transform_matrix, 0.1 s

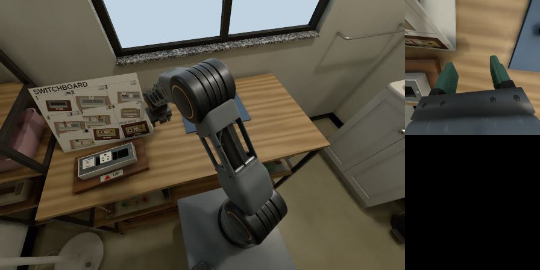R 547 206 109, 28 8 -96, 26 -97 0, 61. Base. Camera 9 148 713, 55 -15 -82, -26 -97 0
matrix: 0.927 0.256 0.276 0.547 0.244 -0.967 0.077 0.206 0.286 -0.004 -0.958 0.109; gripper: 0.061
base: 0.000 0.000 0.000

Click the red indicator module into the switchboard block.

matrix: 0.907 0.288 0.308 0.572 0.272 -0.958 0.094 0.146 0.322 -0.002 -0.947 0.108
